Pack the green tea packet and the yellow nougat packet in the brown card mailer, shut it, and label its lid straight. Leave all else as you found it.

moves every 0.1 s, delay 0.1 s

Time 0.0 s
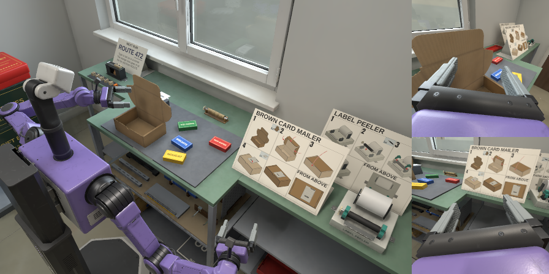C540 R533727399534507594591474469094e459771390 L412701558599507511510517402094e276714537

hold
L505504495499500506500
L513511488499501515500
L527522477498501527500
L540533466497500536500
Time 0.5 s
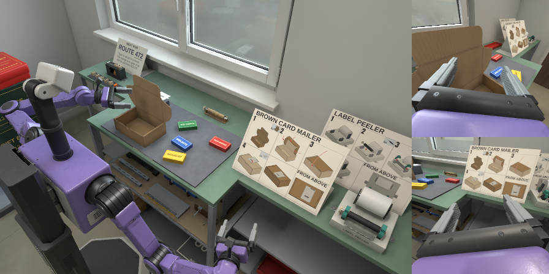C540 R533727399534507594591474469094e459771390 L414703556598514511508517402094e277712538

L550541457497500542500
L555546452497499545500
L556548449497501546500
L556549446497502547500
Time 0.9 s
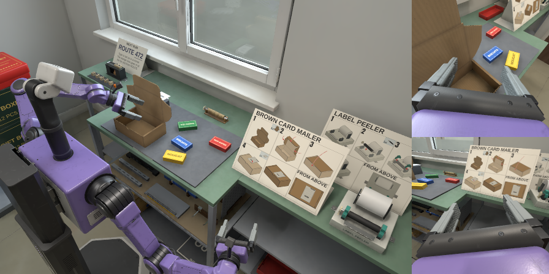C540 R533727399534507594591474469094e459771390 L428715544584554509501515401094e295688548

L556549443496505545500
L556548440495508542500
L557547438494512535500
L558544438494514527500
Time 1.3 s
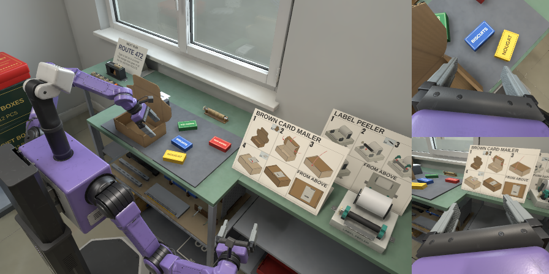C540 R533727399534507594591474469094e459771390 L445729528551586504491510401094e332667547

L554541445494514517500
L546537456495512509500
L532528470496509503500
L518518484
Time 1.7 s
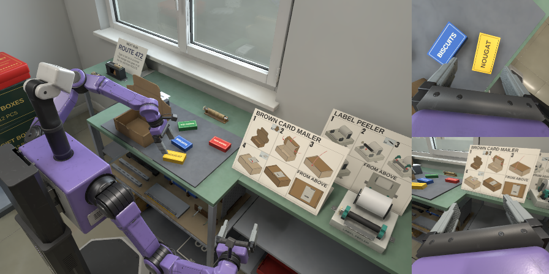C540 R533728399534507594591474469094e459771390 L461742512532594493476501403094e362670540

hold
hold
hold
L501500500500500499500
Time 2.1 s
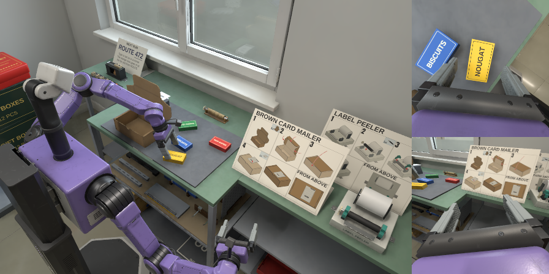C540 R533727399534507594591474469094e459771390 L464745509532594491473500404094e368674539

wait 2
L500501500500500500480
L502510500
L504520499
L506528499
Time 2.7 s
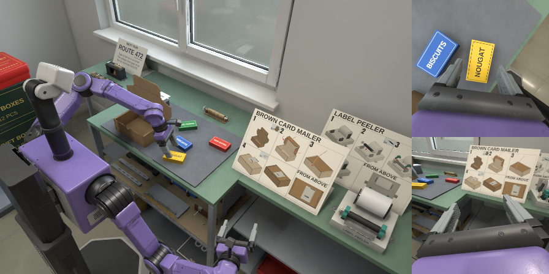C540 R533727399534507594591474469094e459771390 L464745509533594491473500404074e368674539

L506530499
L505522499
L502513499
hold
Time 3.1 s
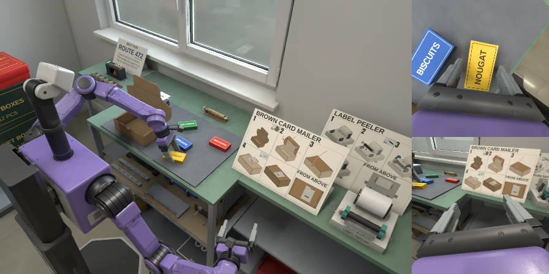C540 R533727399534507594591474469094e459771390 L466754509532594491473500404074e371678539

hold
hold
hold
L500500500500500500470
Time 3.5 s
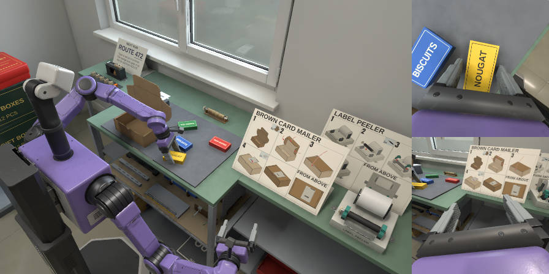C540 R533727399534507594591474469094e459771390 L466755509533594491473500404074e372679539

hold
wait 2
L500493500
L500480500
L496467505501497500500
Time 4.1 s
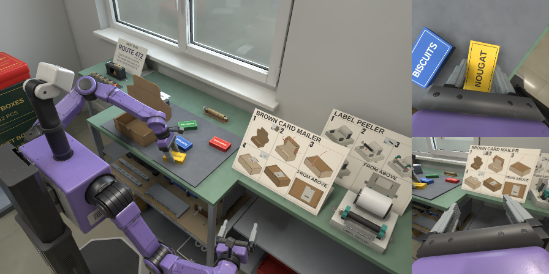C540 R533727399534507594591474469094e459771390 L466755509533594491473500404054e372679539

L490461512503491502500
L477460525505482504500e477467493
L462460539507472505500e466460492
L448461549508464505500e455457492
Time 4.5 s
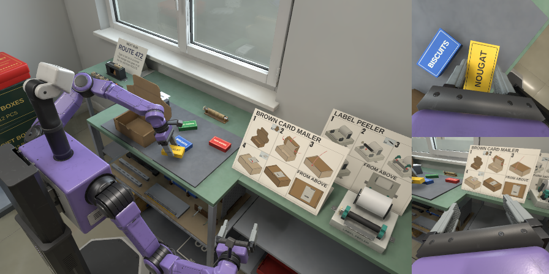C540 R533727399534507594591474469094e459771390 L464745512532595495480502402054e368673538

L437463555508459504500e446459493
L430469558506456503500e441464495
L426475559505455500500
L425482561503457498500
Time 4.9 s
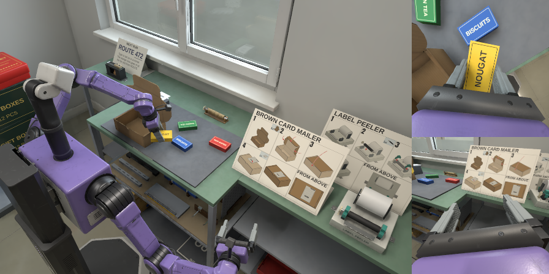C540 R533727399534507594591474469094e460771390 L448734527527595513517509402054e353661537

L426488562501459496500
L430494565498463494500
L434501569496467493500
L443506567495473493500
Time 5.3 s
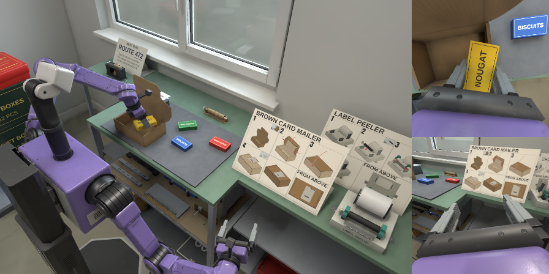C540 R533727399534507594591474469094e459771390 L426729545522594525557509418054e333656538

L454510561496480494500
L468510546497487496500
L481508529
hold
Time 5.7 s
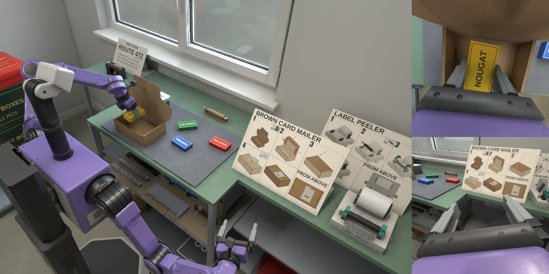C540 R533727399534507594591474469094e459771390 L411731564522594526575500434054e317662542

L496502506500498500500
hold
hold
L500500500
